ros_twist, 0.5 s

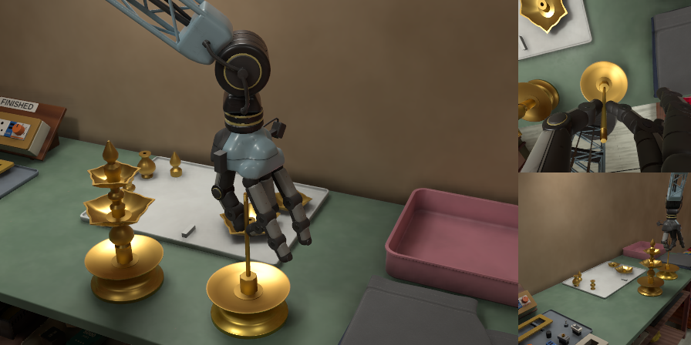R 618 4 192, 0 0 -100, 19 -98 0, 2, tips 0 -15 176, 30 96 176, 0 10 177, -30 103 173. Base. Camera 47 -746 780, 55 69 -46, 78 -63 -2

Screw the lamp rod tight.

twist: {linear: {x: -0.001, y: 0.002, z: 0.000}, angular: {x: 0.00, y: -0.01, z: -1.80}}
gripper: {position: 0.000}
thumb: {thumb_x: 0.000, thumb_y: 0.000, thumb_z: 0.000}
index: {index_x: 0.000, index_y: 0.000, index_z: 0.000}
middle: {middle_x: 0.000, middle_y: 0.000, middle_z: 0.000}
ring: {ring_x: 0.000, ring_y: 0.000, ring_z: 0.000}
cmd_vel: {linear: {x: 0.000, y: 0.000}, angular: {z: 0.000}}
